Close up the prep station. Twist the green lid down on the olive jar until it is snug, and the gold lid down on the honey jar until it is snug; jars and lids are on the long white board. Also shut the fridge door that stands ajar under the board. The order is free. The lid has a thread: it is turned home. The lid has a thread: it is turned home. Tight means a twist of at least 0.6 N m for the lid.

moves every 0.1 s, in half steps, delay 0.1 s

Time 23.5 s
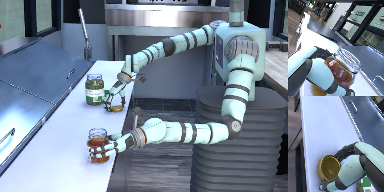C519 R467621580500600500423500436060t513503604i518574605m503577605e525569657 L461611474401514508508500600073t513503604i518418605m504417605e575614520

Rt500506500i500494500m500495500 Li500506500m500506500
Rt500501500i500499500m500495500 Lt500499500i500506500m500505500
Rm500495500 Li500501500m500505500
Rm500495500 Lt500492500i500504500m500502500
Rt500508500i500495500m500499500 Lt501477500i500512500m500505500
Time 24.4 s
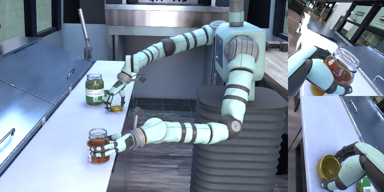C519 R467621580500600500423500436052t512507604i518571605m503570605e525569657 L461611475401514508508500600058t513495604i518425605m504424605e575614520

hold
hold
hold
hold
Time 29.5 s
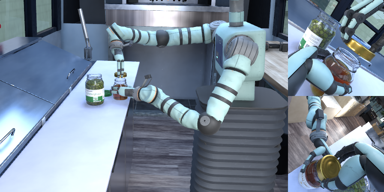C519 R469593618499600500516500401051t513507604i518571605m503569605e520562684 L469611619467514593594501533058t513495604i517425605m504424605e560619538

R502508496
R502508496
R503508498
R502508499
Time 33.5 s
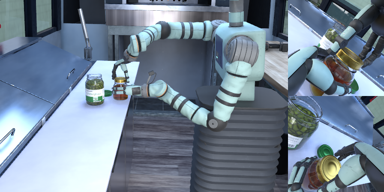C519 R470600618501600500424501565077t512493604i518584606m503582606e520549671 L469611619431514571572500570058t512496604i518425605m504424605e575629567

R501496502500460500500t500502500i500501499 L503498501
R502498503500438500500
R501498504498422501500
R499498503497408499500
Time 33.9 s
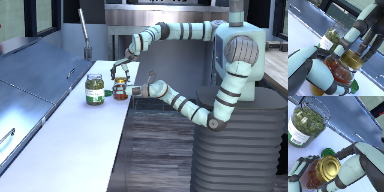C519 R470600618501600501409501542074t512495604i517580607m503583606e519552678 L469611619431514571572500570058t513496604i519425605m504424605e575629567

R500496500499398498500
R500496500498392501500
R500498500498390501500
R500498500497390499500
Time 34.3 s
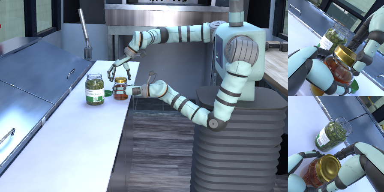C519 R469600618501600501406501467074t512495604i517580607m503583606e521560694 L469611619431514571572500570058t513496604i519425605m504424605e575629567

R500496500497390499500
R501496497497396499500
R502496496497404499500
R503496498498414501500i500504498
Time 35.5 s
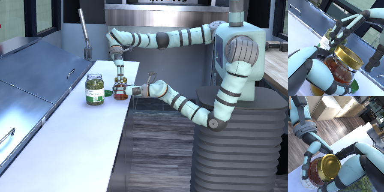C519 R469599618500600499516499401073t512495604i517579607m503583606e520565683 L469611619431514571572500570058t513496604i519425605m504424605e575629567

Rm500496500
R503498501502500499500t500505500i501503498m500495500
Rt500505500i501503498
Rt500505500i501508498m500495500
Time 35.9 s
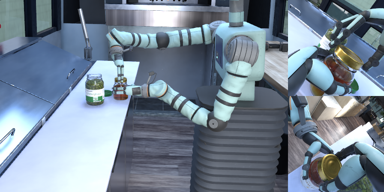C519 R469600618500600500516500401065t513502604i517579607m504579606e520565683 L469611619431514571572500570058t513496604i519425605m504424605e575629567

Rt500505500i500508498m500495500
Rt500505500m500495500
Rt501500500m500498500
Rt501512500i500493502m500496500
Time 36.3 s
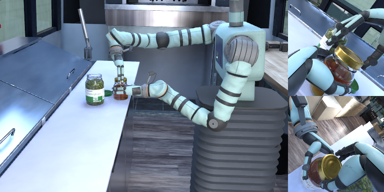C519 R469600618500600500516500401061t513506604i518586605m504574606e520565683 L469611619431514571572500570058t513496604i519425605m504424605e575629567

Rt502525496i500483503m500492498
R503496501500504500500t502535492i499477503m500488498
R504496499498520501500i499482501
R504496499498538501500t503533491i499484500m500484497
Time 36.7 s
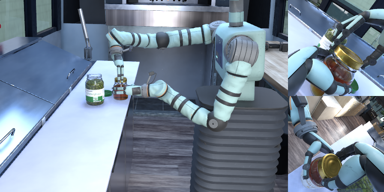C519 R469600618500600500515500401053t512510604i518576608m503574605e520565684 L469611619431514571572500570058t513495604i519425605m504424605e575629567

R504496499500552500500
R504496499500560500500t504533491
R504496499498568501500 L501498502
R503496498498574501500
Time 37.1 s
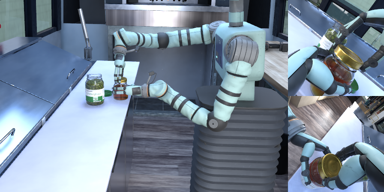C519 R469600618500600501479501402052t512510604i518576607m503573605e521566693 L469611619431514571572500570058t513495604i519425605m504424605e575629567

R503498498500578500500
R503498498500580500500
R503498498498582501500
R502498499498582501500
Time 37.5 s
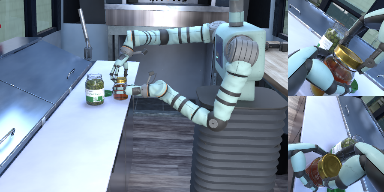C519 R470600619500600501428501431052t512510604i518575607m502573605e522562699 L469611619431514571572500570058t514495604i519425605m504424605e575629567

R502498499501580502500
R502498496501576502500
R501496497501572502500
R500496500501566502500
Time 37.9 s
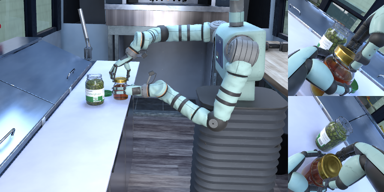C519 R470600618500600500401500484051t509510604i518575607m503572605e520556692 L469611619431514571572500570058t514495604i519425605m504424605e575629567

R500496500501558502500t510533491
R502496499501548502500
R502498499503528501500t514533491
hold
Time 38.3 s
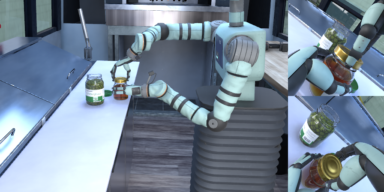C519 R471600618499600500403499526049t504511604i519574608m504572605e519553683 L469611619432514572572500569058t514495604i519425605m504425605e575629566

R500498500500504500500t515532491i497485500m501489498
hold
Rt515532491 Lt499466493i498526497m501514498
R499498498500504500500
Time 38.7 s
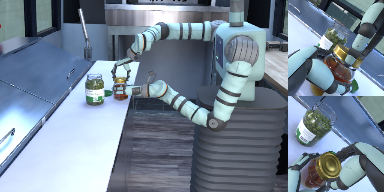C519 R471600619500600500405500530047t507513604i517574607m503569605e519552682 L469611619431514571572500569057t516495604i518425605m504425605e575629566

R498498497500522500500
R499500496501540502500t515532491m500490498
R499500496503548501500 Lt497467494
R498500497502546499500t517531491
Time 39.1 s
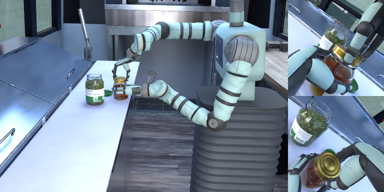C519 R471600619500600500410499544044t506514604i517573608m504567605e519551678 L469611619432514571572500569057t517494604i517424605m504424605e574629566

R498500497501530502500t508527492i501487500m500495499 Lt494468494
hold
Lt492468493
R496500498500502500500
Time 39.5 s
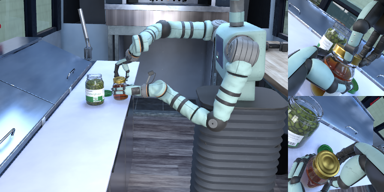C519 R471599618500600501421499562036t503519602i517572608m503564604e520548672 L468611619432514571572499569057t518493604i516423604m504424605e574629566

R498500497 L507498503
Rt510518496i500490500m501496499 Lt491468493i501527497
Rt504506499i500497500m500499499
Rt500499500i500501500m500501500
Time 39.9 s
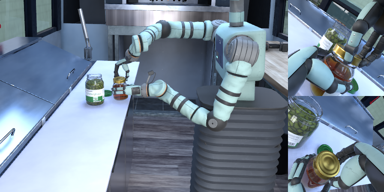C519 R471600619500600501422500563036t502519602i517572608m503564604e520548671 L468611619431515571572499570057t517493604i516423604m504424605e574629567

Rt501499500i500501500m500501500
Rt503499500i500502500m500502500 Lt492468493i500529497
Rt504500500i500502500m500502500
Rt506496501i501505499m501506500
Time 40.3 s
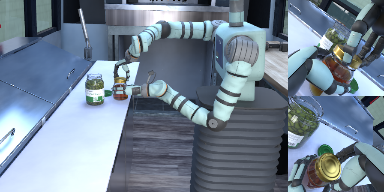C519 R471600618500600501422499563044t498514602i516574608m502567604e520549671 L469611619431514571572499570057t512493604i518424604m504423605e575629567

Rt509484502i501509498m501514500 Lt498467493i499527497
Rt511479502i501510498m502519500
Rt514480500i501509498m501512500
Rt509493500i501506498m500504500
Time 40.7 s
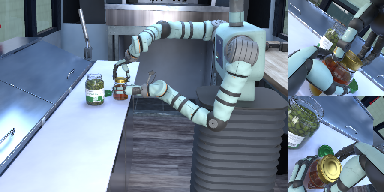C519 R470600618500600501422499563069t505500604i517583606m503580605e520549671 L469611619431514571572499570057t510494604i519425605m505424605e575629567

Rt504501501 Lt500466493
R503498501500496500500t500504501
R503498501500482500500i500503499m500499501
R500496500500466500500 Lt501466493
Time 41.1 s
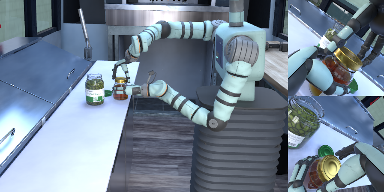C519 R470600618500600501421499562080t513493604i518585605m503585605e520549671 L469611619431514571572500570057t510494604i519425605m505424605e575629567

R500494500500452500500m500499500
R500496500499446498500
R500496500499448498500i499500500 Lt502466494
R502496499500458500500i500498500
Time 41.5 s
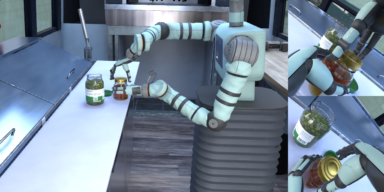C519 R470600617500600501405500532079t513495604i518588605m503584605e519552680 L469611619431514571572500570057t510494604i519425605m505424605e575629567

R502496499498476501500i500497501
Ri500497500
Ri500498500
R503498501
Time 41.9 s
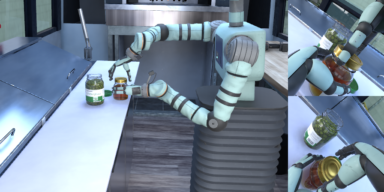C519 R470599617500600500401500512077t513495604i518585605m503583605e519554685 L469611619431514571572500570058t511495604i519425605m505424605e575629567

Lt503466493m499515497
hold
hold
R503498501
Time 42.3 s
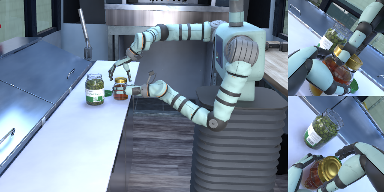C519 R470600617500600500401500513076t513495604i517584605m503583605e519554685 L469611619431514571572500570057t512495604i518425605m504424605e575629567

hold
hold
hold
R503496501t500505500i500495500m500496500
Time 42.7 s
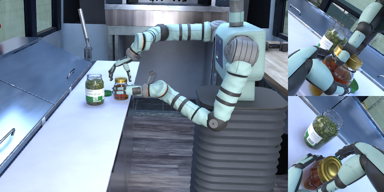C519 R470600617500600500401500513076t513495604i517584605m503583605e519554685 L469611619431514571572500570057t512495604i518425605m504425605e575629567

R504496499t500508501i500495501m500497500
Rt500501500i500498500
Rt500504500i500496500m500495500 Lt503465494m500514498
Rm500495500
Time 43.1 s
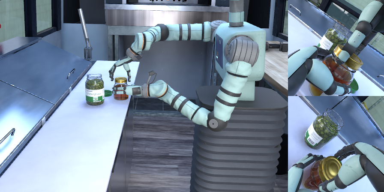C519 R470600617500600500401500513068t513500605i517580606m503581605e519554685 L469611619431514571572500570057t512495604i518425605m504425605e575629567

Ri500496500m500495501
Rt500503500i500496500m500495501
Rt500503500i500496500m500495500
Rt500503500i500496500m500495500
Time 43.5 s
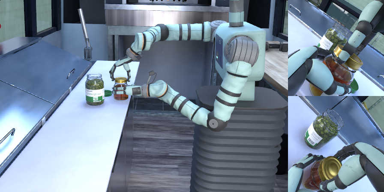C519 R470600617500600500401500513060t513503605i517575605m503575606e519554685 L469611619431514571572500570058t512495604i518426605m504425605e575629567

Rt500503500i500496500m500495500
Rt500501500i500499500m500499500
Rt500514500i500491500m500495499
Rt501528496i500483498m500491498
R503496501500502500500t502535493i500478497m500488497
R503496501500514500500
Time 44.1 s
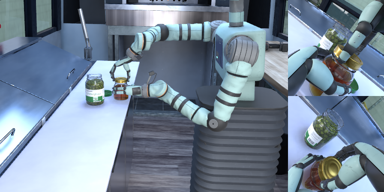C519 R470600617500600500401500513053t513506605i518571606m503571605e519554685 L469611619431514571572500570058t512495604i518426605m504425605e575629567

R501496502500526500500t503534492i499477496m501486497 Lt504464493
R501496502500536500500
R503496501500542500500t507534492
R503496501500540500500
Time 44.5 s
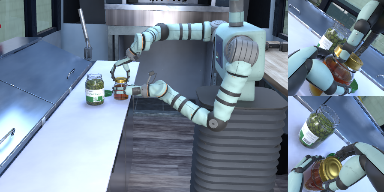C519 R470600617500600500404500530052t507507604i519570606m504572605e519552680 L469611619431514571572500569057t512496604i519426605m504425605e575629567

R502496503502534499500t512534493
R502498503503522501500
Rt513533493m498484497
Rt514534493
